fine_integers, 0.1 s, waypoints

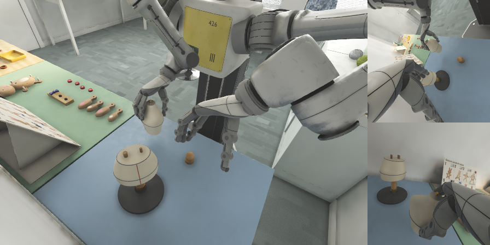R 446 19 127, 29 22 -93, 89 -41 18, 75, tips 11 5 134, 25 96 136, 7 97 135, -11 95 131. L 561 313 270, 40 7 -92, 14 98 13, 104, tips 9 9 133, 25 -112 135, 7 -112 135, -11 -112 131. Base. Camera 811 430 602, -59 -43 -68, -62 78 5
44557,1931,12691,-25520,-16913,-5845,7471,1119,542,13391,2480,9551,13556,650,9714,13514,-1140,9495,13133,56107,31330,27021,2289,27258,1402,10370,886,927,13320,2503,-11155,13516,658,-11150,13522,-1107,-11188,13117,0,0,0

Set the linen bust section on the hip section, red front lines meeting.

45288,2403,15454,-24362,-18210,-5761,6017,1121,2848,13286,2430,8488,13555,643,8841,13423,-1128,9162,13132,56158,31282,27059,2289,27256,1411,10370,845,920,13281,2493,-11078,13570,655,-11163,13521,-1100,-11154,13114,-19,-22,3
